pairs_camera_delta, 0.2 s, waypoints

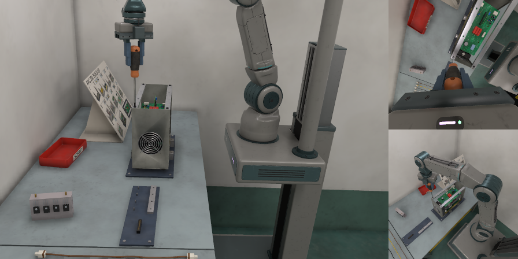R -193 -220 1136, -6 92 38, 85 -16 51, 31. Base. Camera 639, 6 -92 -38

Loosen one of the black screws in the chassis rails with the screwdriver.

position x=+0 y=+3 z=+1 rotation rx=-0.3 ry=-0.1 rz=-0.3 grip=-10 | base forward=+0 left=+0 turn_left=+0.0
